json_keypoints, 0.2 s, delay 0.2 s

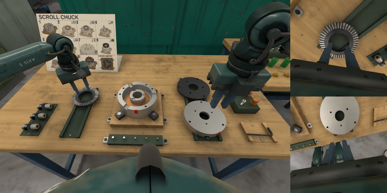R 358 -206 1040, 0 0 -100, -2 -100 0, 20. L 523 294 924, 1 0 -100, -57 82 -1, 35. Base. Head 2 47. Camera 109 2 1331, 68 2 -73, 3 -100 0
{"right": {"points": [358.9, -205.5, 1160.1, 358.7, -185.8, 1040.0, 357.9, -226.2, 1040.2]}, "left": {"points": [521.8, 294.0, 1043.8, 507.2, 316.3, 923.6, 538.5, 271.5, 924.0]}, "base": [0.0, 0.0, 0.000], "head": [0.028, 0.820]}

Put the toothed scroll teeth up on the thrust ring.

{"right": {"points": [358.7, -205.6, 1160.1, 358.6, -185.7, 1040.1, 357.8, -226.1, 1040.2]}, "left": {"points": [521.2, 293.8, 1038.6, 506.8, 316.2, 918.4, 538.0, 271.4, 918.8]}}
